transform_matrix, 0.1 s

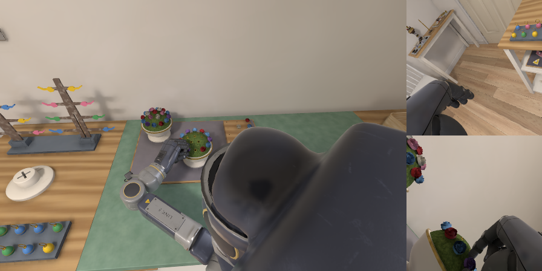R 365 -460 119, -29 -81 -51, 29 -58 76, 7, tips 15 31 124, 16 61 126, 6 44 71, -10 40 63, -21 39 57. L 422 443 294, 0 0 -100, -100 0 0, 96, tips 15 12 123, 21 -106 124, 4 -106 125, -13 -107 122, -28 -104 102. Base. Head -60 43. Camera 73 -71 638, 36 -63 -68, -87 -50 0
right matrix: 0.912 0.286 -0.292 0.365 -0.077 -0.581 -0.810 -0.460 -0.402 0.762 -0.508 0.119; gripper: 0.007; thumb: 0.015 0.031 0.124; index: 0.016 0.061 0.126; middle: 0.006 0.044 0.071; ring: -0.010 0.040 0.063; little: -0.021 0.039 0.057
left matrix: -0.001 -1.000 -0.002 0.422 -1.000 0.001 -0.002 0.443 0.002 0.002 -1.000 0.294; gripper: 0.096; thumb: 0.015 0.012 0.123; index: 0.021 -0.106 0.124; middle: 0.004 -0.106 0.125; ring: -0.013 -0.107 0.122; little: -0.028 -0.104 0.102
base: 0.000 0.000 0.000
head: -1.051 0.751

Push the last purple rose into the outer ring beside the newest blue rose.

right matrix: 0.912 0.286 -0.292 0.366 -0.077 -0.581 -0.810 -0.460 -0.402 0.762 -0.508 0.119; gripper: 0.010; thumb: 0.015 0.028 0.124; index: 0.016 0.064 0.126; middle: 0.006 0.044 0.070
left matrix: -0.001 -1.000 -0.003 0.422 -1.000 0.001 -0.003 0.444 0.003 0.003 -1.000 0.294
head: -1.048 0.751
